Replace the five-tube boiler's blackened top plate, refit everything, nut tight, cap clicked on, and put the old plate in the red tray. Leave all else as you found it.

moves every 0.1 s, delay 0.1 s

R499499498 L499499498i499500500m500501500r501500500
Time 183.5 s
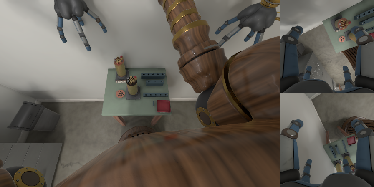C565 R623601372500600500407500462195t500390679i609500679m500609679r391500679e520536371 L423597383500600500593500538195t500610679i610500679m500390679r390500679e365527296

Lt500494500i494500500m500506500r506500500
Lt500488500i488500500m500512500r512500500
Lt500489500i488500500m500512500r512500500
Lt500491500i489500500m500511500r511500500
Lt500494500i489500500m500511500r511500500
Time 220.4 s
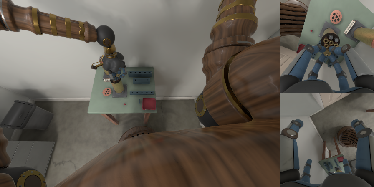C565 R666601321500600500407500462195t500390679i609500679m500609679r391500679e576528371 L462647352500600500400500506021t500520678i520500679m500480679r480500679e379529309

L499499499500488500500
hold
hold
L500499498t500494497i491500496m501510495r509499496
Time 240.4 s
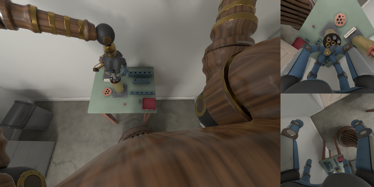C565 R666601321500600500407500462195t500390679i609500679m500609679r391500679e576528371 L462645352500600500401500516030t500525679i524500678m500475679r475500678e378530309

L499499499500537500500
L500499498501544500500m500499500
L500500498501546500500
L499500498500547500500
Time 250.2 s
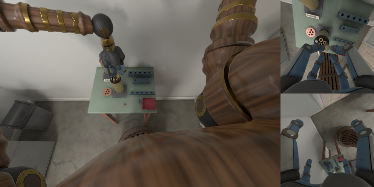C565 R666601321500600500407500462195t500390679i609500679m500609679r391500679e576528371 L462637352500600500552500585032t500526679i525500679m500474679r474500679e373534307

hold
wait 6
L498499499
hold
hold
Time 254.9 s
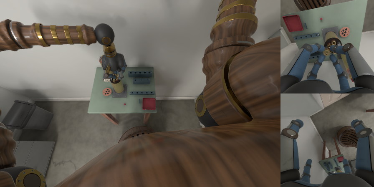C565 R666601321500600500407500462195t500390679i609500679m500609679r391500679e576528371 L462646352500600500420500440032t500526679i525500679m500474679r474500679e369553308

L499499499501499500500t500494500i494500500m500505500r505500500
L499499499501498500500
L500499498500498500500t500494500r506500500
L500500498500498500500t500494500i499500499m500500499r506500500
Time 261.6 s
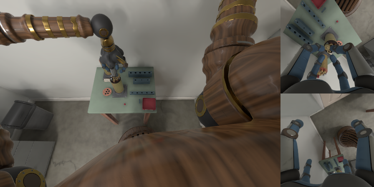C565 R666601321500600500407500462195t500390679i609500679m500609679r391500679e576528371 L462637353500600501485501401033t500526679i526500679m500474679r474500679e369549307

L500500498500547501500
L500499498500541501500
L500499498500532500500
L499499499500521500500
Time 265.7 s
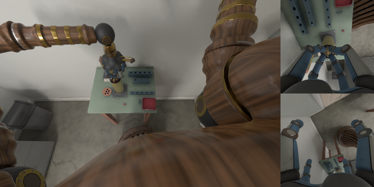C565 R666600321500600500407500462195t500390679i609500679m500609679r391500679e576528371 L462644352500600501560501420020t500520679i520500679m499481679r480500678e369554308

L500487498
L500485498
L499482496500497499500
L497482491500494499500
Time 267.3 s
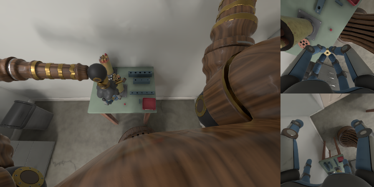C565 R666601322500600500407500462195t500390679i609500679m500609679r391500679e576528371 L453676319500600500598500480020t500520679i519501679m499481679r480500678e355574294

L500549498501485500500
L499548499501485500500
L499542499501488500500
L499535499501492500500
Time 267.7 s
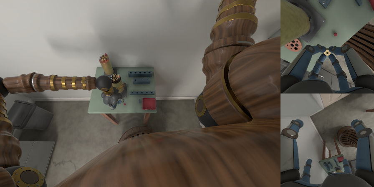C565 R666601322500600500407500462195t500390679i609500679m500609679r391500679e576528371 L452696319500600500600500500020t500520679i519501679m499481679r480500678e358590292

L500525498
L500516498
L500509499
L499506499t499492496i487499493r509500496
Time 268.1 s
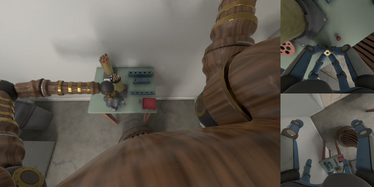C565 R666601322500600500407500462195t500390679i609500679m500609679r391500679e576528371 L453703319500600500600500502020t500520679i519501679m499481679r480500678e359595292

L499503499
hold
hold
L499501499t499494497i490500495m500510495r507500497
L499500499500499500500t500498499i497500498m500503498r502500499
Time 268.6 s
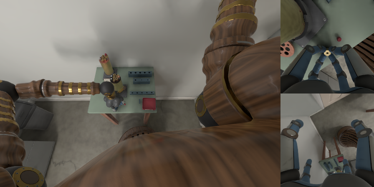C565 R666601322500600500407500462195t500390679i609500679m500609679r391500679e576528371 L452703319500600500600500502020t500520679i519500679m499481679r480500679e359595292

Lt500501500i501500500m500499500r499500500
L500501498t500501500i501500500m500499500
Lt500502500i502500500m500498500r498500500
Lt500503500i502500500m500498500r497500500
Lt500506500i506500500m500493500r494500500
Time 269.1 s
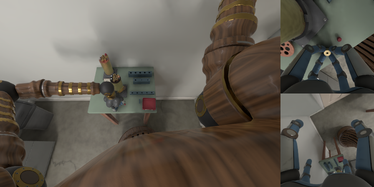C565 R666601322500600500407500462195t500390679i609500679m500609679r391500679e576528371 L452703319500600500600500503024t500522679i522500679m499479679r478500678e359596292

Lt500506500i507500500m500492500r493500500
Lm501494500r495500500
hold
hold
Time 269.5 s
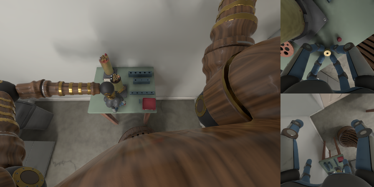C565 R666601322500600500407500462195t500390679i609500679m500609679r391500679e576528371 L452703319500600500600500503037t500528679i528500679m500472679r472500678e359596291

hold
L499494499
L499487499
L500477499e496490500
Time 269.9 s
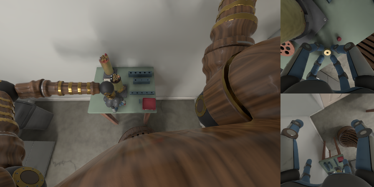C565 R666601322500600500407500462195t500390679i609500679m500609679r391500679e576528371 L452699319500600500600500503038t500529679i529500679m500471679r471500678e358594292

L500468498
L499458499
L499452499
L500449499
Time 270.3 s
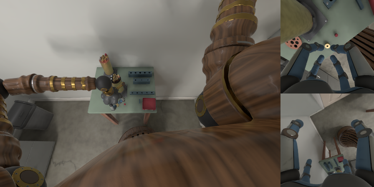C565 R666601322500600500407500462195t500390679i609500679m500609679r391500679e576528371 L452681319500600501600500503038t500529679i529500679m500471679r471500678e356585292

L501449501
L501449506e498473504
L503451511e500472506
L506454518e505474510
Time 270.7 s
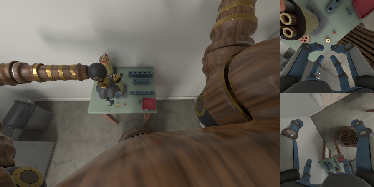C565 R666601322500600500407500462195t500390679i609500679m500609679r391500679e576528371 L454659323500600501600500503038t500529679i529500679m500471679r471500678e355572294

L508456525
L509460530
L510465533
L509470531
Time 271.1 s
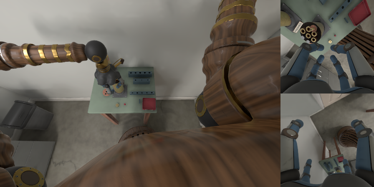C565 R666601322500600500407500462195t500390679i609500679m500609679r391500679e576528371 L458643336500600500600500503038t500529679i529500679m500471679r471500678e359562300

L508475526
L505482518
L502490510
L500495503
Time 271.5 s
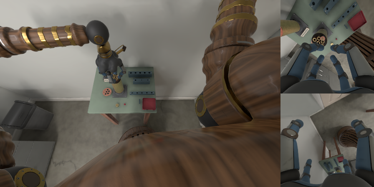C565 R666601321500600500407500462195t500390679i609500679m500609679r391500679e576528371 L459636343500600500600500503038t500529679i529500679m500471679r471500678e363557303

L500498500
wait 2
Lt500501500i501500500r499500501
Lt500512504i517500505m500488504r484500505
Lt500536507i556500507m500462507r448500508
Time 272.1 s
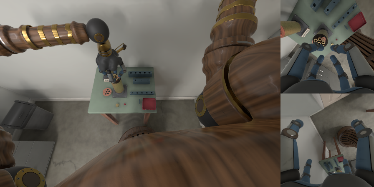C565 R666601321500600500407500462195t500390679i609500679m500609679r391500679e576528371 L460636344500600500600500503039t500529679i529500679m500471679r470500679e364557304

Lt500556506i595500492m500436504r406500492
Lt500560498i594500478m500432496r406500479
Lt500547493i561500476m500452493r437500476
Lt500527493r472500484
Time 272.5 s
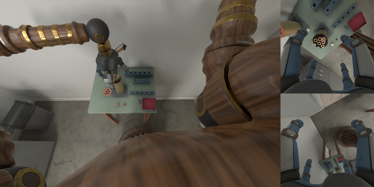C565 R666601321500600500407500462195t500390679i609500679m500609679r391500679e576528371 L460636344500600500600500503180t500598683i632500669m500399682r369500669e364557304

Li510500492m500491497r485500489
Li509500492r490500492
hold
Lt500497500m500501500
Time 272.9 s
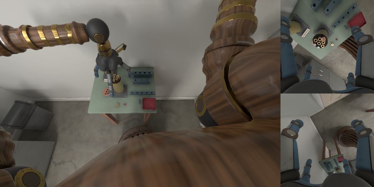C565 R666601321500600500407500462195t500390679i609500679m500609679r391500679e576528371 L460636344500600500600500503195t500610679i644500659m500390679r355500658e364557304

Lt500488500m500507500
L500500500t500487500m500512500
L500500501t500490499m500511499
L500500501t500494499m500510499
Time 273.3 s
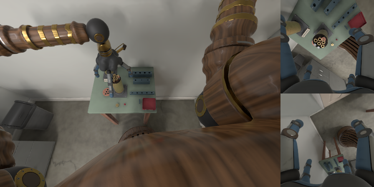C565 R666601321500600500407500462195t500390679i609500679m500609679r391500679e576528371 L460636344500600500600500503179t500598679i646500657m500400680r354500657e364557304

L500500501t500495500m500511500
L500500501t500495500m500512500
L500500500t500494500m500512500
L500500500t500493500m500512500
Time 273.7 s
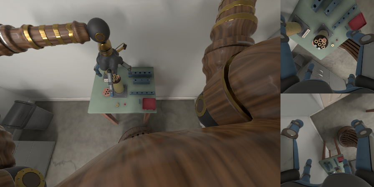C565 R666601321500600500407500462195t500390679i609500679m500609679r391500679e576528371 L460636346500600500600500503158t500591679i646500657m500413679r354500657e365557304

L500500502t500492500m500512500
L501500504t500492500m500512500
L501501505t500492500m500512500
L501501504t500492500m500512500
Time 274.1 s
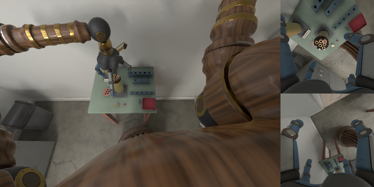C565 R666601321500600500407500462195t500390679i609500679m500609679r391500679e576528371 L461637348500600500600500503132t500580679i646500657m500429679r354500657e366558305

L502500504t500492500m500512500
L502500504t500492500m500512500
L501501504t500491500m500512500
L501501504500500499500t500489500m500512500
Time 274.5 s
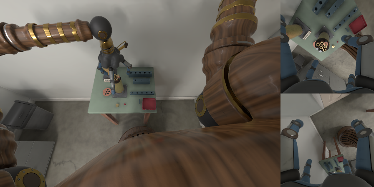C565 R666601321500600500407500462195t500390679i609500679m500609679r391500679e576528371 L461637350500600500600500503108t500570679i646500657m500443679r354500657e367558307

L501500503t500488500m500512499
L500500501t500488500m500512494
L500501500t500488500m500512490
L500501500t500488500m500511488
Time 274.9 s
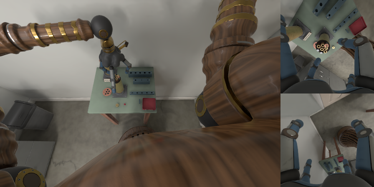C565 R666601321500600500407500462195t500390679i609500679m500609679r391500679e576528371 L462638352500600500600500503077t500555679i646500657m500458674r354500657e367559307

L499501500t500488497m500512489
L499501500t500488491m500511493
L500501500t500489489m500509497
L500501499t500488487m500503499
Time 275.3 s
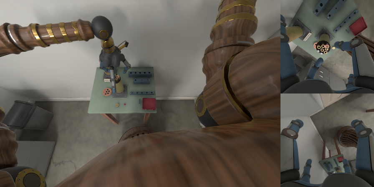C565 R666601321500600500407500462195t500390679i609500679m500609679r391500679e576528371 L462639352500600500600500503049t500540671i646500657m500471663r354500657e368559307

L500501499t500488492m500503500
hold
Lt500494499
Lt500505503i499500501m500503499r501500500
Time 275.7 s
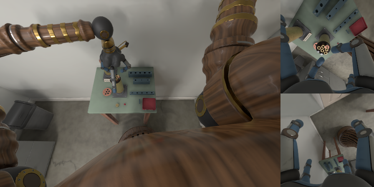C565 R666601321500600500407500462195t500390679i609500679m500609679r391500679e576528371 L462639352500600500600500503034t500528663i646500657m500474663r354500657e368559307

Lt500508503i500500501m500501500r501500500
Lt500502499r500500499
Lt500494497m500499500
hold
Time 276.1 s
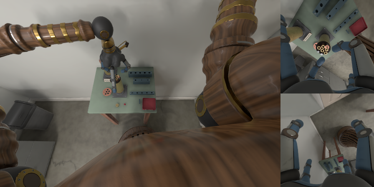C565 R666601321500600500407500462195t500390679i609500679m500609679r391500679e576528371 L462639352500600500600500503036t500531664i646500658m500475663r355500657e368559307

Lt500495499r500500501
L499502498r500500501
L499506498r500500501
L498513499
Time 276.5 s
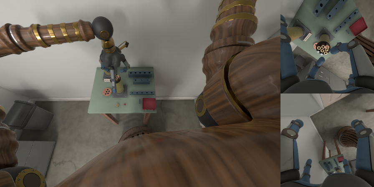C565 R666601321500600500407500462195t500390679i609500679m500609679r391500679e576528371 L462640352500600500600500503032t500526663i646500658m500474663r354500657e368560307

L498520499
L499522498
L500519499
L499514498
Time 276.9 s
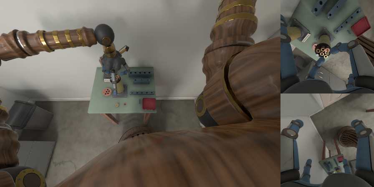C565 R666601321500600500407500462195t500390679i609500679m500609679r391500679e576528371 L462649352500600500600500503032t500526663i646500658m500474663r354500658e368565308

L499509498
L499504499
hold
L500500498
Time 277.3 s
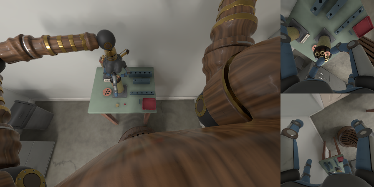C565 R666601321500600500407500462195t500390679i609500679m500609679r391500679e576528371 L462652353500600500600500503032t500526663i646500658m500474663r354500658e368566308

hold
Lt500499500m500501500
Lt500495500m500505500
hold
Lt500495500m500505500
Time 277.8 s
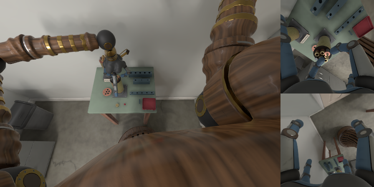C565 R666601321500600500407500462195t500390679i609500679m500609679r391500679e576528371 L462652352500600500600500503025t500522663i646500658m500478663r354500658e368566308

Lt500495500m500505500
Lt500495500m500505500
Lt500495500m500505500
Lt500495500m500505500
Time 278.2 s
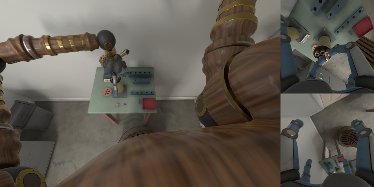C565 R666601321500600500407500462195t500390679i609500679m500609679r391500679e576528371 L462652352500600500600500503014t500516663i646500658m500483663r354500658e368566308

Lt500495500m500505500
Lt500495500m500505500
Lt500495500m500502500
Lt500499499m500503497
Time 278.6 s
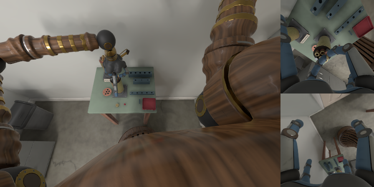C565 R666601321500600500407500462195t500390679i609500679m500609679r391500679e576528371 L462652352500600500600500503006t500511663i646500658m500486665r354500658e368566308

Lt500498497i496500504m500507494r503500502
Lt500497495i493500506m500511491r507500506
Lt500496496i492500506m500509493r508500506
Lt500495497i492500506m500509494r508500506
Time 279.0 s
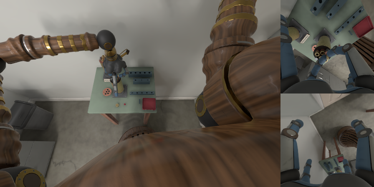C565 R666601321500600500407500462195t500390679i609500679m500609679r391500679e576528371 L462652352500600500600500503006t500512662i641500662m500487663r358500661e368566308

Li492500506r508500506
Li492500505m500509494r508500505
Li492500505r508500505
Lt500496497i493500504m500508494r507500504
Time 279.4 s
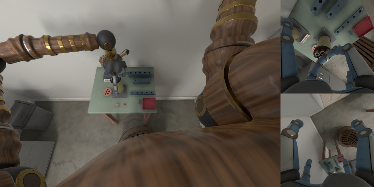C565 R666601321500600500407500462195t500390679i609500679m500609679r391500679e576528371 L462652352500600500600500503005t500512663i631500669m500487663r368500668e368566308

Lt500498499i501500500m500504498r500500501
Lt500501500i505500497m500499500r495500497
hold
Lt500502500m500498500
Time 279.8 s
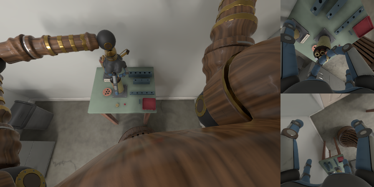C565 R666601321500600500407500462195t500390679i609500679m500609679r391500679e576528371 L462652352500600500600500503007t500512663i631500669m500486664r369500669e368566308

Lt500503500m500497500
L499499499t500504500m500496500
Lt500510500i506500496m500491500r494500496
Lt500511500i509500493m500491499r491500493
